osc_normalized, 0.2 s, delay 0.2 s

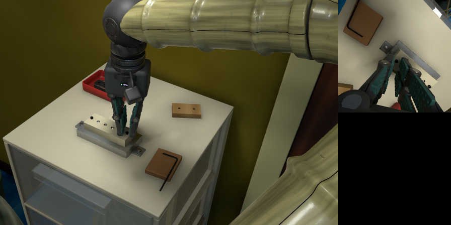R 512 1 935, 0 0 -100, -39 92 0, 13. Camera 15 -325 1446, 71 33 -63, 47 -88 7

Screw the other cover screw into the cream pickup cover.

[-0.038, 0.021, 0.000, 0.000, -0.001, 0.692, 0.77]
